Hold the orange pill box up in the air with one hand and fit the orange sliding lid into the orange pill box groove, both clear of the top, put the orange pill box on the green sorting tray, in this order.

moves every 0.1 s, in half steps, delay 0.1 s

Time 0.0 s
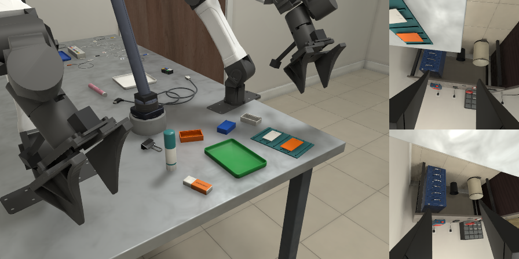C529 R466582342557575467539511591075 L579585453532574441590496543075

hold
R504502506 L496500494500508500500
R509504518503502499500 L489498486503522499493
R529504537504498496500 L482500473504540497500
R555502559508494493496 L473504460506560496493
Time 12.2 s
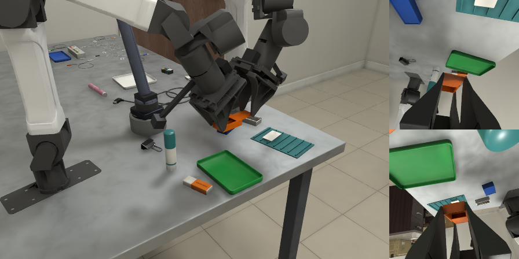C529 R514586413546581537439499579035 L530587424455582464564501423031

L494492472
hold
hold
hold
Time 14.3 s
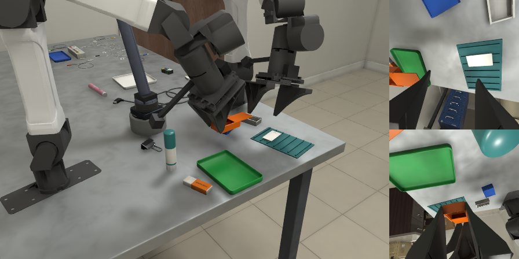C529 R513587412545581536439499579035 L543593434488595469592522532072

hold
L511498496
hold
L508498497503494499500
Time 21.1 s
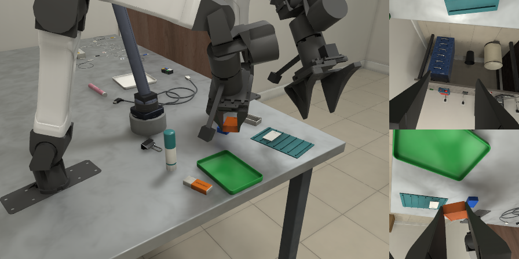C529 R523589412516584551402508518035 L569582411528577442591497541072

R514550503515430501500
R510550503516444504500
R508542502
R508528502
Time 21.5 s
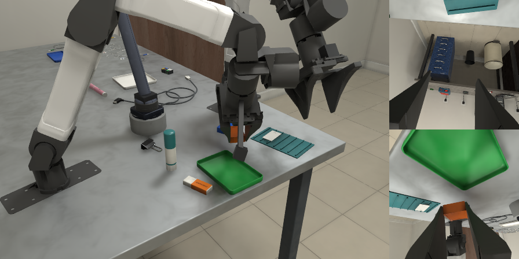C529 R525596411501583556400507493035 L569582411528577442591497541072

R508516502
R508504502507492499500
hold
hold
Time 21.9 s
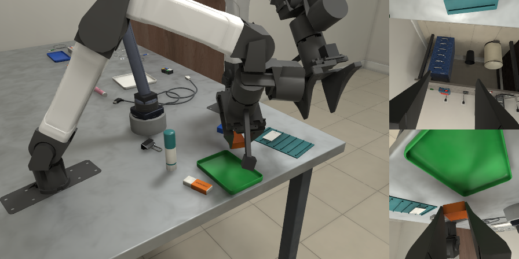C529 R525598411497581558401506486035 L569582411528577442591497541072

R494500486502498501500
R482498469497496501500
R477500453496496500500
R470502440496494498500
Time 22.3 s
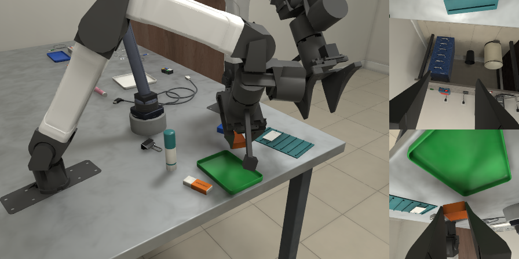C529 R525598410497581558401507485035 L569582411528577442591497541072

R466506434496492498500
R467508432497490496500
R471520438497490501500
R475536447499492506500
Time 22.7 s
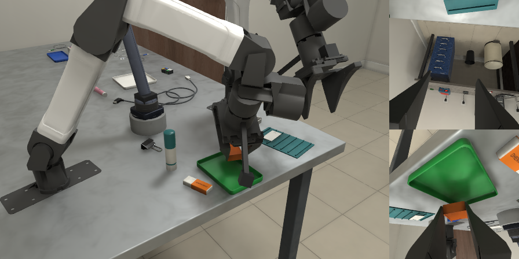C529 R522601400495581558401505484035 L569582411528577442591497541072

R487544460498494508500
R498550472499496511500
R500554482498498513500
R504548488499498511500
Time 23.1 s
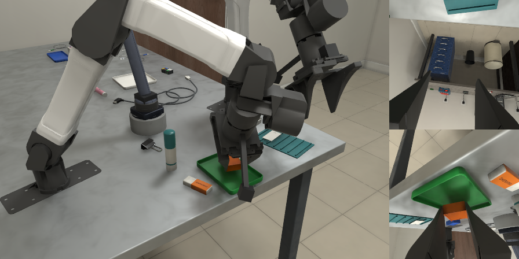C529 R521605396493581558401504483035 L569582411528577442591497541072

R507530490499498506500
hold
R506518492
hold
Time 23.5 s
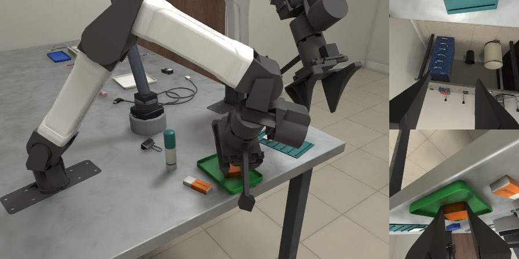C529 R521608396490581558401501483035 L569582411528577442591497541072

hold
R506518492498498504510
hold
hold
R504516491497500501500
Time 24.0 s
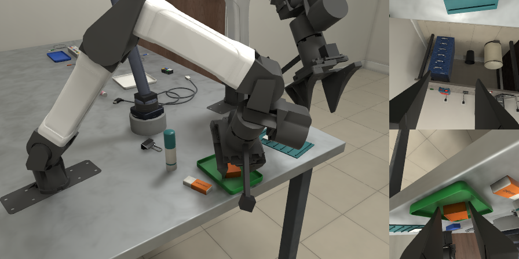C529 R521608396490581558401500483045 L569582411528577442591497541072

R502506492496500498500
R499486493496500494500
R496462491496500487500
R496430487495502479500
R498398472493506470500
R508372453491512460500
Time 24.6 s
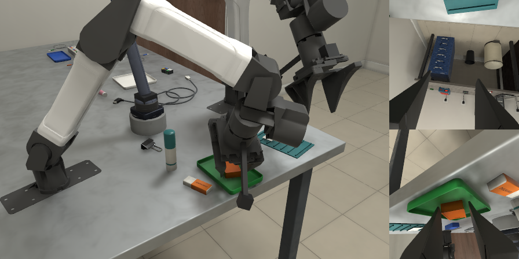C529 R520604395493581558401503484045 L569582411528577442591497541072

R517364430488518456510
R521370414488520456500
R522396417489520463500
R520424429491516473500
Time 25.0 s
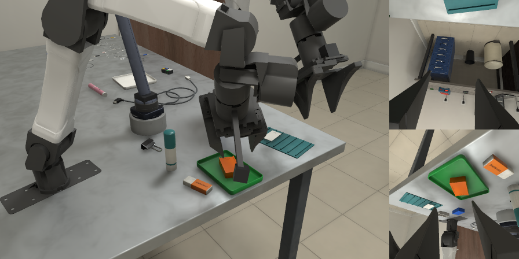C529 R522586386514583554403522492055 L569582411528577442591497541072

R521444450492510480500
hold
R513466482495502488500
R508472488
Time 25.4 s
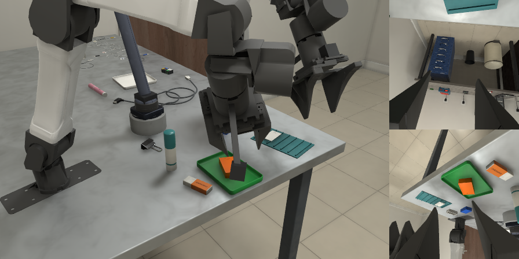C529 R524583381521583552404526496055 L569582411528577442591497541072

hold
hold
hold
hold
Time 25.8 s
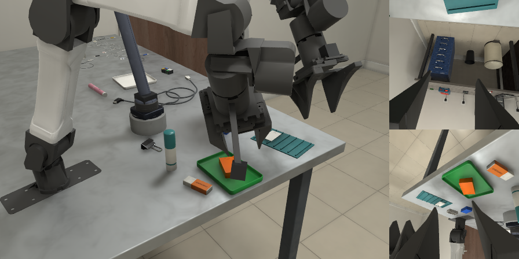C529 R524582380521583552404526496055 L569582411528577442591497541072

hold
hold
hold
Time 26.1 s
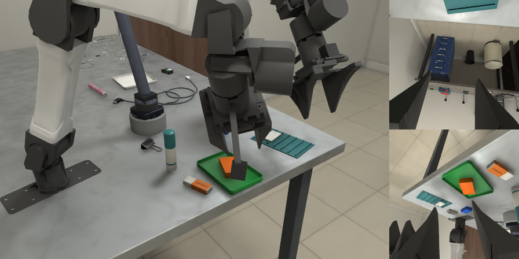C529 R524582380521583552404526496055 L569582411528577442591497541072

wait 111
R504478493
hold
hold
hold
hold
hold
hold
hold
hold
hold
hold
hold
hold
hold
hold
hold
hold
hold
hold
hold
hold
hold
hold
hold
hold
hold
hold
hold
hold
hold
hold
hold
hold
done
